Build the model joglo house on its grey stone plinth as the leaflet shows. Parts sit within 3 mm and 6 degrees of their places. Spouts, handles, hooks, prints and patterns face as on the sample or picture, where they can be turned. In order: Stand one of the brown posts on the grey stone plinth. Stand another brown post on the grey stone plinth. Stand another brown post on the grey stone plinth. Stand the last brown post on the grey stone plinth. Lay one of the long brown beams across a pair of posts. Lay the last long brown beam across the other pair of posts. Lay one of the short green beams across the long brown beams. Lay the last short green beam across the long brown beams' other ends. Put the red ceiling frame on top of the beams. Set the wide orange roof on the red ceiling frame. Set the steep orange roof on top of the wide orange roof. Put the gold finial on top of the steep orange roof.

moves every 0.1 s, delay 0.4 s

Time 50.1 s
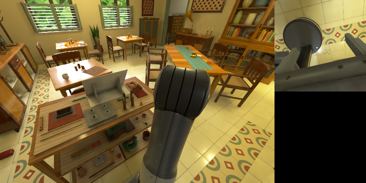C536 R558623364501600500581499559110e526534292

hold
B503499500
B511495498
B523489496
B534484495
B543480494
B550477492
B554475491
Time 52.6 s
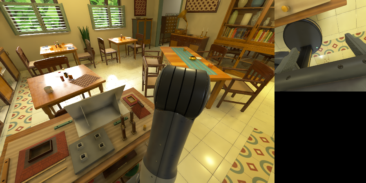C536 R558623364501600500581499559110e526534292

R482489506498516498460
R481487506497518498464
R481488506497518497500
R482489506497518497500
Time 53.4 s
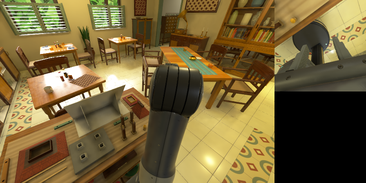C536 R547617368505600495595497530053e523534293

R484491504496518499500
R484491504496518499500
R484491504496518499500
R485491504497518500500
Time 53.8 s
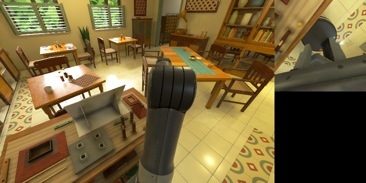C536 R540612370505599488600495502044e522535296

R485491504497518500500
R485491504496519501500
R485491504496519501500
R485491504496518501500
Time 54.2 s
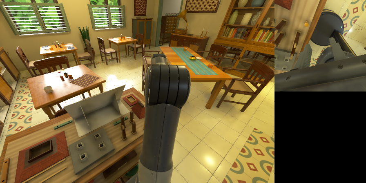C536 R533608372503598481596493475044e521536301

R485491503496518501500
R485491504496518501500
R484491504497518502500
R484491504497518502500
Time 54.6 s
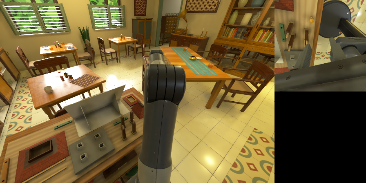C536 R525604374495597475584491446044e520538306

R484490504497519502500
R484491505497519503500
R484491505497518503500
R484491506497518503500
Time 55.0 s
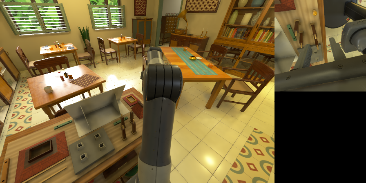C536 R518600376485595473566489425044e520539308

R484490506498518503500
R484490505498519503500
R483490506498519503500
R482490506498518504500
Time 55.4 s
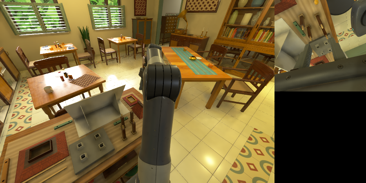C536 R512596378475593474545487412044e520540310

R482489507499518504500
R482489507499519504500
R482489507499518504500
R481488508499518503500
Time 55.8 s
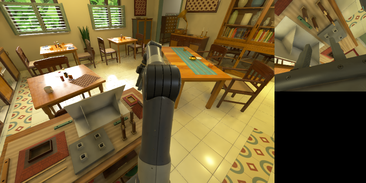C536 R505592381464591479519486403044e520540309

R480487509500519503500
R478487509500518504500
R475485510500517504500
R472482512501515503500
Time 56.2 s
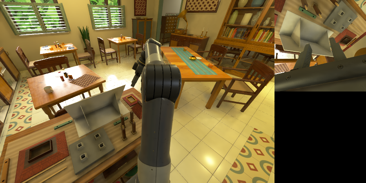C536 R497587385454588489493484402044e519539307

R465478513501509502500
R458474515
R455473517
R455474516
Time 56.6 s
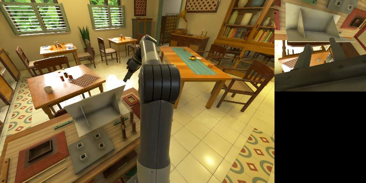C536 R487581389449586502467482407044e517537304

R460479514
R464483513
R477493508
R488501503
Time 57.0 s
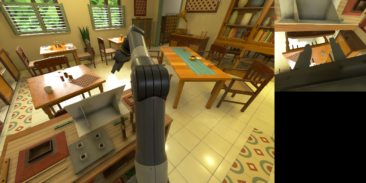C536 R469570396448585507460483410044e511541311

R497502500
hold
hold
hold
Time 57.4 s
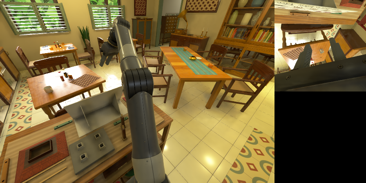C536 R454564402448585507460483410044e504549323

hold
hold
hold
R501498498
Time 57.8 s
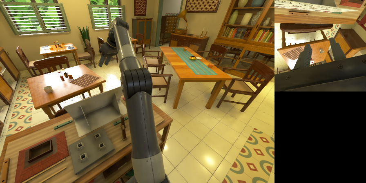C536 R453565402447585507460483410044e503549323

hold
R501499499
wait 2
R503505495500499499500
R506512489501496498500
R510521481502492496500
R514529476503489494500
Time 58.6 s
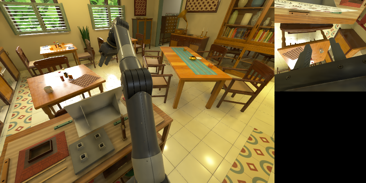C536 R453564402447585507460483410044e504549323

R516532473503487493500
R516533473503485492500
R515531475503484492500
R515529476503484492500
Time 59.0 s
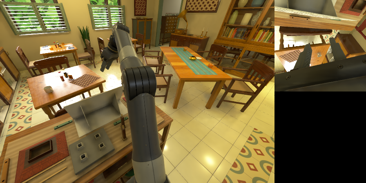C536 R456572396451587504467486407044e505544317

R515528477504485492500
R514528477504485492500
R514528478503484492500
R514527479503484492500
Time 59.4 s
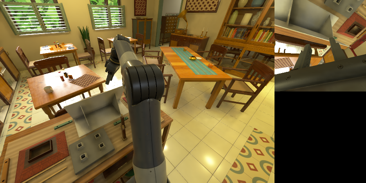C536 R463586385461592499488493401044e507539306

R514527479503485492500
R514527478503485492500
R514528478504485492500
R514529478504485492500
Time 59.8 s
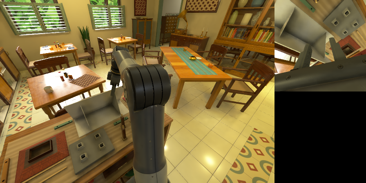C536 R469599376473596496512499401044e509536298

R516532476503485492500
R516533476503485492500
R515533478503487493500
R512531481503489494500
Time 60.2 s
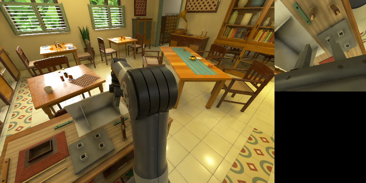C536 R474612366486599496534502406044e510534292

R508524487502493496500
R504514494500497499500
R502506498500499500500
hold
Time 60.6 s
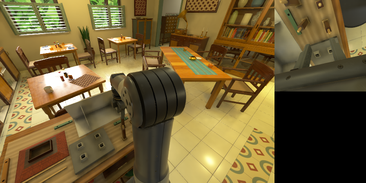C536 R481627356498600499554501416044e511533286

hold
hold
hold
R500500500
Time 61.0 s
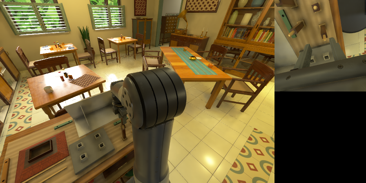C536 R482632354500600500558500418044e511533286

R500500501
R500500501
hold
R500500500
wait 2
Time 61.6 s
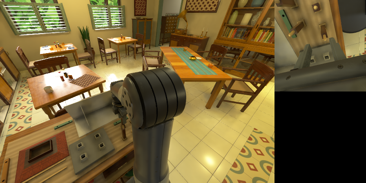C536 R482632354500600500558500418044e511533286

R501504496
R501509493
R501516492
R501522493
R500526496
R500527499
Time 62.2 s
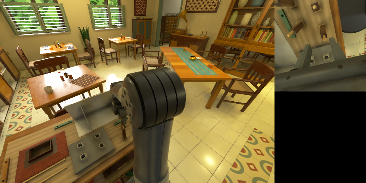C536 R482634353500600500558500418044e511533286

R501526500
R501523500
R500517499
R500511500
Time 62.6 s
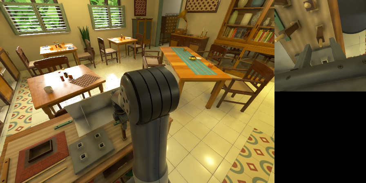C536 R482645351500600500558500418044e508534291

R500505500
hold
hold
hold
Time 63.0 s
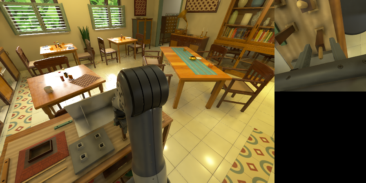C536 R482653351500600500558500418044e506535295

R501500500500500500460
R501500500500500500460
R501500500500500500463
hold
hold
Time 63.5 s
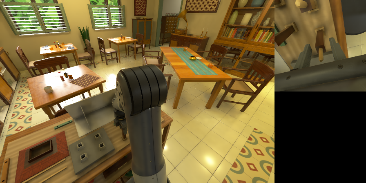C536 R482654351500600500558500418042e506535296

hold
hold
hold
R500493499
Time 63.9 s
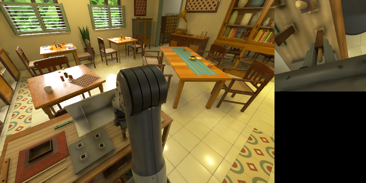C536 R482654351500600500558500418017e506535296

R500486499
R497480499
R491477498
R477477495
R463480491
R455485489
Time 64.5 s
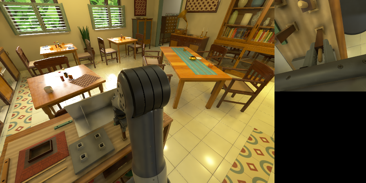C536 R482650351500600500558500418017e507535294

R452490488
R450494488
R450497487
R449498487
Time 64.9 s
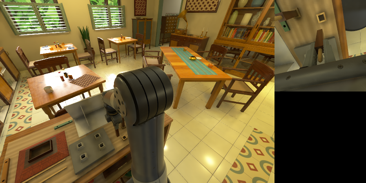C536 R469641348500600501558500418017e506534289

R449498488
R450499488
R451500488
R454502489
